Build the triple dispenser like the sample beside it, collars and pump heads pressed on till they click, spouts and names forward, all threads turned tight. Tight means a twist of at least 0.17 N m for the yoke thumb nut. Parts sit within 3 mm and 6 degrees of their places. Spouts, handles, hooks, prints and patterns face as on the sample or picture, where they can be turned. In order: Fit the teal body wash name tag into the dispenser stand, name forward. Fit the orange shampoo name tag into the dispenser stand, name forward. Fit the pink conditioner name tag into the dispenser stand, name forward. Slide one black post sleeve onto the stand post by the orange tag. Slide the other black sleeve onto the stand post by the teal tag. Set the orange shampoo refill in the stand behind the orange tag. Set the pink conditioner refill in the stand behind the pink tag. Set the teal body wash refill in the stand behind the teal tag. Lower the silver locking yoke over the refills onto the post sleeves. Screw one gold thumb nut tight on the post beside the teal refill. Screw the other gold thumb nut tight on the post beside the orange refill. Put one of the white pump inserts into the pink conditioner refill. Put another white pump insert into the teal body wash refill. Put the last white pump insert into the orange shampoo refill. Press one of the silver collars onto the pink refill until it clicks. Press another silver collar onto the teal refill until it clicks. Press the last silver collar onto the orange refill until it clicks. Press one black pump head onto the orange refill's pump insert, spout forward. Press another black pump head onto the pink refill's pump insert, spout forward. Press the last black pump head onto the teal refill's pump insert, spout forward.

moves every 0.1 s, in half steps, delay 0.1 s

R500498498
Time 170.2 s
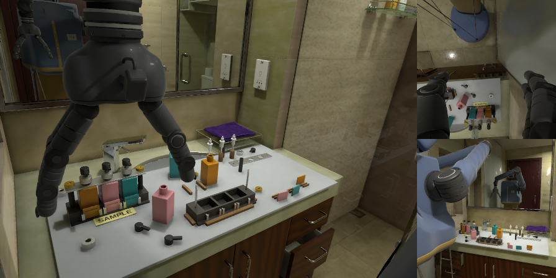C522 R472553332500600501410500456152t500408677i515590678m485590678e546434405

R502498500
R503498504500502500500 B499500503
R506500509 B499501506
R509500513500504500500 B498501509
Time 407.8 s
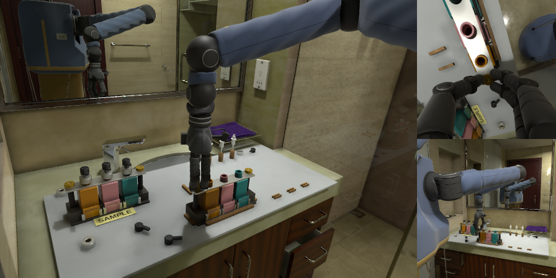C522 R496607426501600501513501401011t500484675i515516677m485518677e593482449

hold
hold
Rt500519491i500485493m500483493
R497496496t500507497i500495498m500494498
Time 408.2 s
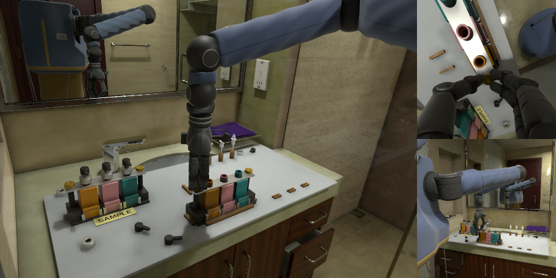C522 R496607426501600501510501400011t500484675i515515677m485518677e593482449

Rt500499500i500501500m500501500
Rt500498500i500502500m500502500
Rt500497500i500503500m500503500
Ri500504500
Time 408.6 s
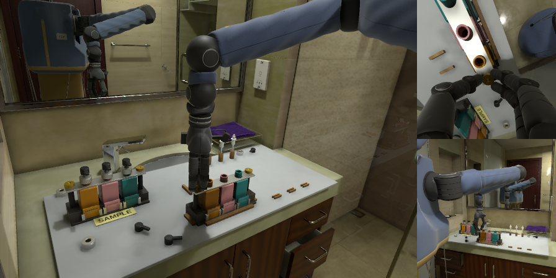C522 R496607426501600501509501400016t500481675i515517677m485521677e593482449

Rt500498500m500502500
Ri500503500m500500499
Rm500499500
hold
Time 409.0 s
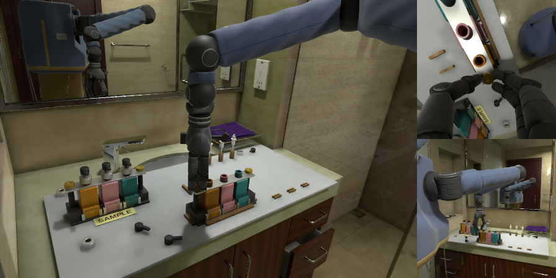C522 R496607425501600501509501400020t500479675i515521677m485522677e593482449

hold
Rt500498500i500502500m500501500
Rt500497501i500502501m500502501
Rt500496501i500503501
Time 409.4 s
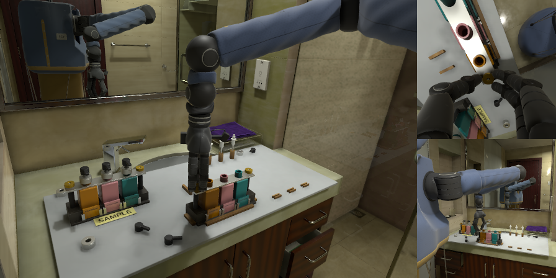C522 R496607425501600501509501400023t500477675i515522677m485522677e593482449

Rt500497501m500502501
R500494498500496500500m500500501
R500488498500474500500t500503500i500498500m500498500
R499482496500448500500t500501501i500499501m500499500e499482496
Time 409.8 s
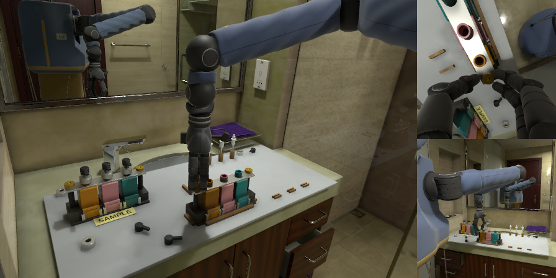C522 R496606426501600501516500401026t500475676i515524678m485523678e593481449

R499480494500428500500t500504499i500497499m500496498e497476495
R497480495500418500500t500499500i500500501m500501500e497476495
R497486496500420500500t500499500i500501500m500501500
R498492498500434500500
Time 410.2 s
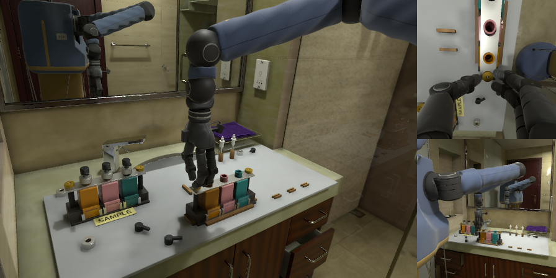C522 R495603425501600501566500425023t500477676i515523678m485522678e592476448

R500498498500462500500
R501498496500486500500
hold
hold
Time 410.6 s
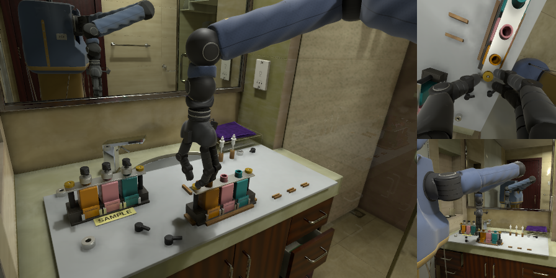C522 R495603425501600500578500437025t500476676i515523678m485523678e592476447

R499510496502500500500
R501522496
R501522496
R499512496
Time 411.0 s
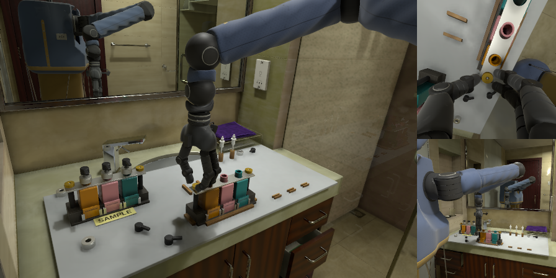C522 R496607425501600501578500437025t500476676i515523678m485523678e591478448

R499502496
hold
hold
R500498498t500504500i500496500m500496500
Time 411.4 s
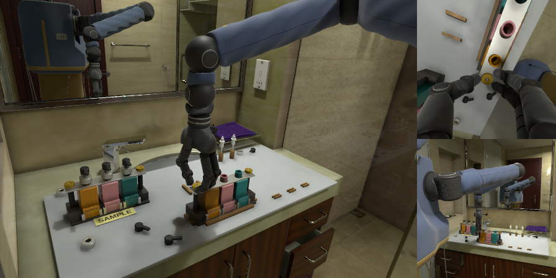C522 R496607425501600501578500437024t500476676i515523678m485523678e591478448

R500496498
Rt500504500m500499500
Rt500499500i500496500m500500499
Ri500496500
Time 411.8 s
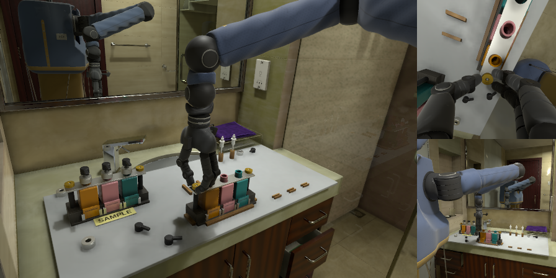C522 R495607425501600501578500437020t500479677i515519678m485523678e591478448

hold
Ri500496500
Rt500506498i500497499m500497499
Rt500517493i500488495m500488496
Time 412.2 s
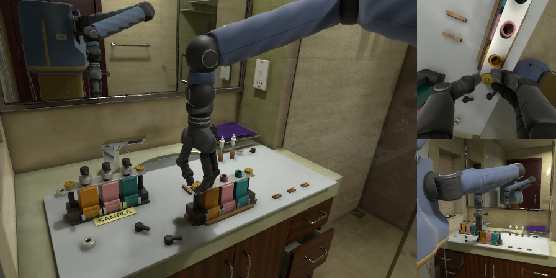C522 R496607425501600501578500437018t500478676i515517678m485522677e591478448

Rt500526488i500481491m500480493
Rt500519492i500484493m500487496
hold
R499496496500508500500i500483493
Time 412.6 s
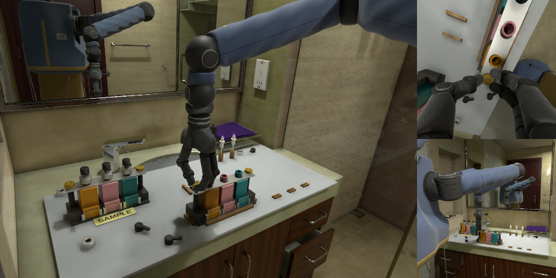C522 R495607425501600501578500437011t500482675i515516677m485517676e591478448

R500496498500534500500e502506502
R500496498500560500500t500519492m500488496
R502496498500570500500
R502496498500564500500t500522490i500482492m500484493e509514504
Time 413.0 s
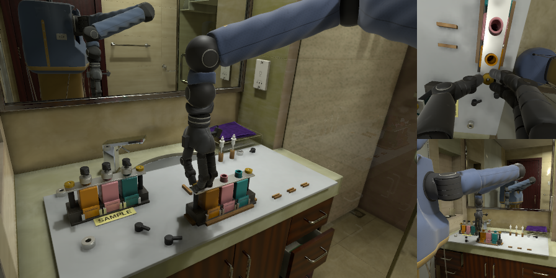C522 R496607425501600501551500414011t500482675i515515677m485518677e592480448

R499496496500538500500t500524488i500480491m500482492
R499496496t500526487i500479490m500480491
hold
hold
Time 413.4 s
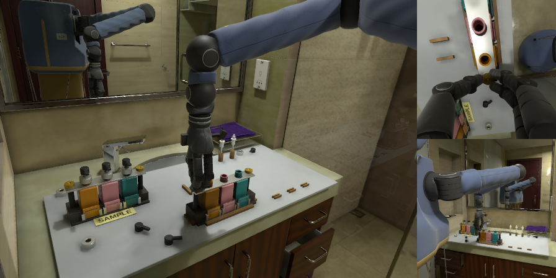C522 R496607425501600501537500407011t500483675i515514677m485517676e592480448

R499496496500518500500
R499496496500534500500
R499498496500540500500
R499498496500538500500
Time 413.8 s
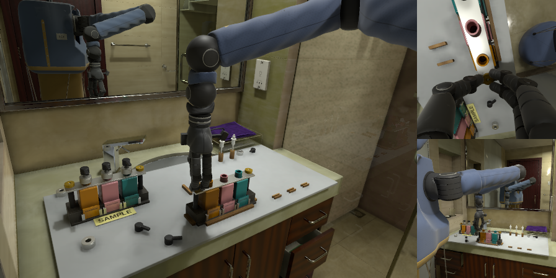C522 R496607425501600501520501402011t500483675i515514677m485517676e593482449

R499496496500526500500
hold
hold
Rt500520491i500484494m500485494
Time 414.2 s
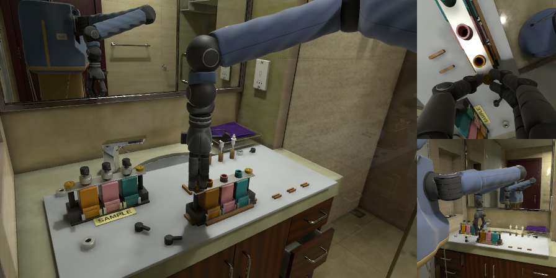C522 R496607425501600501510501400011t500483675i515514677m485517677e593482449

R499496496t500507497i500495498m500495498
R499494496t500499500i500501500m500501500
Rt500498500i500502500m500502500
Rt500498500i500503500m500503500
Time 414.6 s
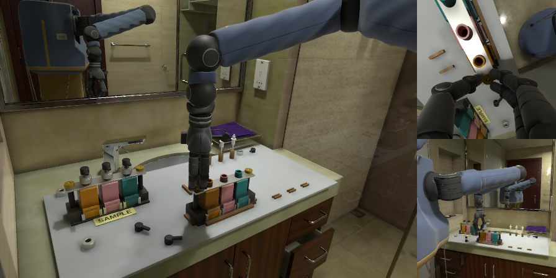C522 R496607425501600501509501400015t500480675i515515677m485520677e593482449

Rt500497500i500504500m500503500
Ri500504500
Ri500504500m500500499
Rt500498500i500508500m500502500
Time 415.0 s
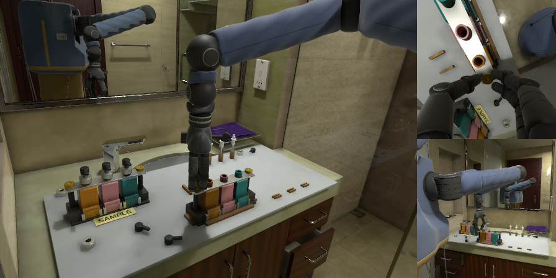C522 R496606425501600501509501400020t500477676i515518677m485522677e593482449

R500494498t500495500i500513500m500505500
R500492498t500494501m500506502
R502486498t500495501i500505501m500505501
R502484498i500500501e502490498
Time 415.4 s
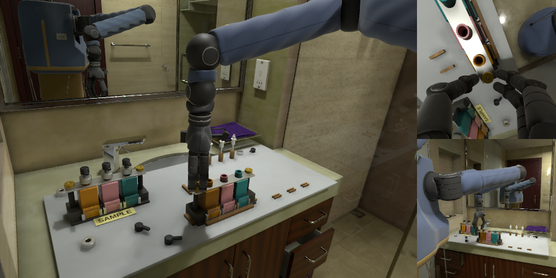C522 R496605425501600501509501400034t500472676i515530677m485527678e593482449

R500486498
Rt500499500
hold
hold
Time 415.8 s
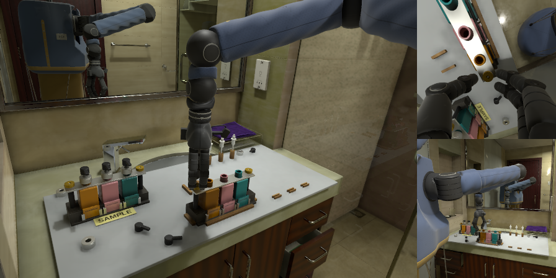C522 R496604425501600501509501400036t500470676i515529678m485528678e593480449

R501480496t500494500i500506500m500506500
R502462502
R509460533t500495500
R516474570
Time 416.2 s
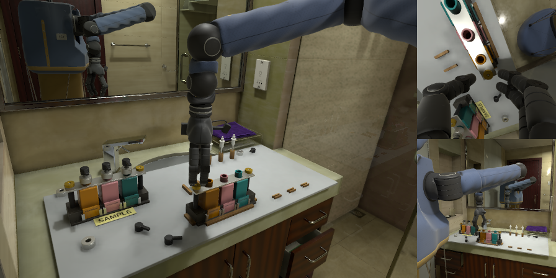C522 R496599428500600501509501400046t500465677i515534678m485534678e596478448

R524486599e541498502
R530492616e537500501
R530494620e535504501
R531494622e525508501
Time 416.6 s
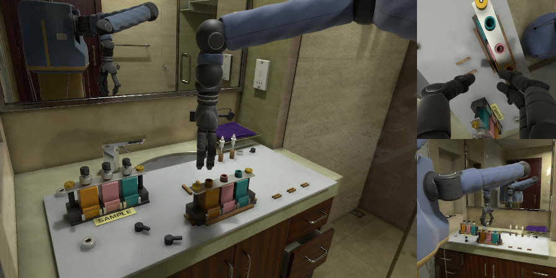C522 R502597451501600500509499400048t500464677i515534678m485534678e604477448

R531494622e521508502
R531494622e513508502
R530496620e502508502
R530496620e492508502
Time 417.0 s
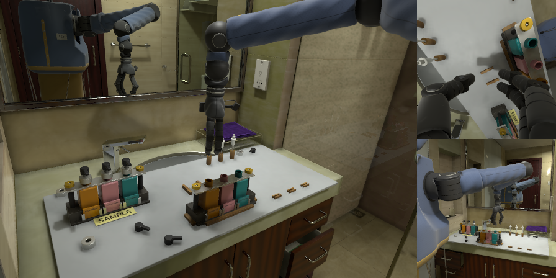C522 R508597478501600499509499400048t500464677i515534678m485534678e607478449

R531494622504502499500e482506502
R531496622
R528496621
R528498619
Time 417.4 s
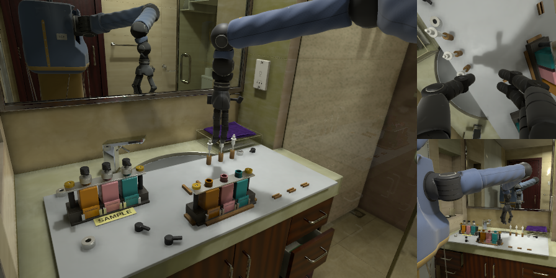C522 R515596504501600499508499400048t500464677i515534678m485534678e604480449

R527500613
R524506599
R518512568
R509514533
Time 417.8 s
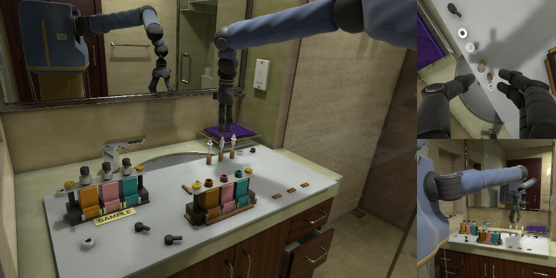C522 R520598525501600499508499400048t500464677i515534678m485534678e594484449

R502508510
hold
hold
hold
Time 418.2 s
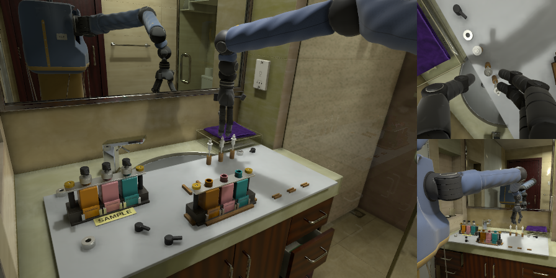C522 R520600527501600500508500400048t500464677i515534678m485534678e594485449

R499514496t500504500i500496500m500496500
R499530496t500505500i500495500e482522502
R501542496t500505500i500495500m500496500e478526502
R501540496t500505500i500495500m500496500e482532504
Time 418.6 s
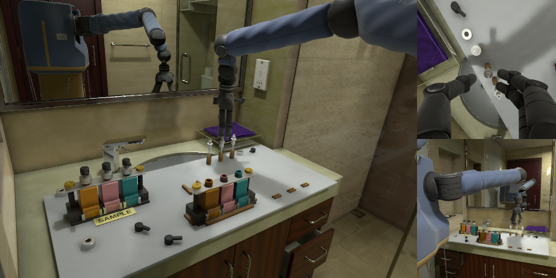C522 R520606527501600500508500400039t500469676i515530678m485531678e592487450

R499532496t500505500i500495500m500496500e486530503
R499520496t500505500i500495500m500496500
R499506496t500505500i500495500m500496500
Rt500505500i500495500m500496500
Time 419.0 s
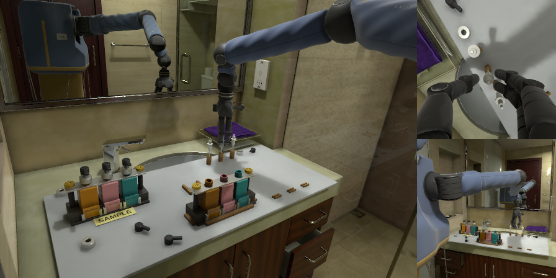C522 R520611526501600500508500400028t500475676i515525678m485526678e592490450

Rt500505500i500495500m500496500
Rt500505500i500495500m500496500
Rt500505500i500495500m500496500
Rt500505500i500495500m500496500
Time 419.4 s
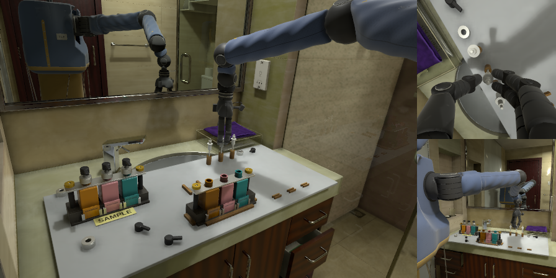C522 R520611526501600500508500400017t500481676i515519678m485521678e592490450

Rt500499500i500499500m500496500
Rt500499500m500496501
R501498496i500500499m500496500
Rm500495500
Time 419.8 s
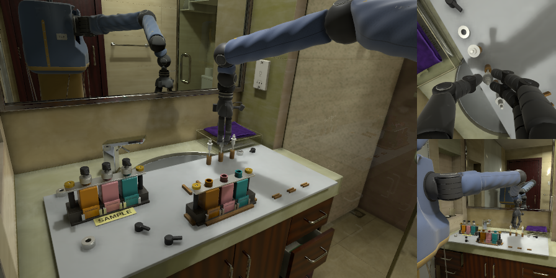C522 R520611526501600500508500400016t500480677i515519678m485517678e592490450

Rt500502499i500498499m500499499
Rt500505498i500496499m500498499
R500490498t500504499i500497500
R500474498
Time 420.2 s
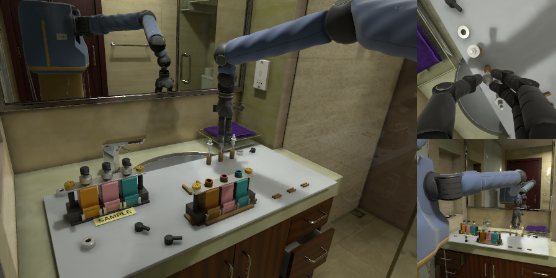C522 R520611526501600500508500400014t500481676i515518678m485517678e592490450

R499452496
R501432496
R501424485500496500500
R498430462500490500500
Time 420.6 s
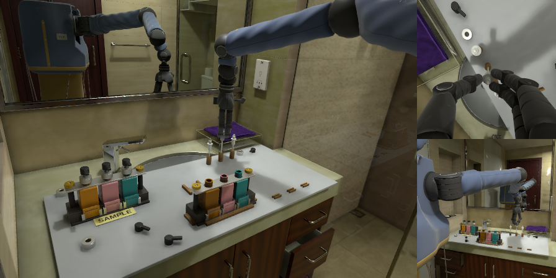C522 R520599526501600501509501400014t500481677i515518678m485517678e595483449

R498444431500486500500
R494456401500480500500
R494462381498474498500e554470493
R494466369498470498500i500497499e549470492
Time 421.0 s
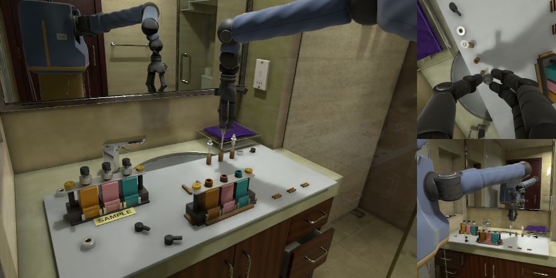C522 R519590508500600502523501403014t500481677i515518678m485517678e608475448

R492468369498470500500e545472491
R494470369498468500500t500504498i500496498m500497499
R492470369498468498500
R492470369498468498500
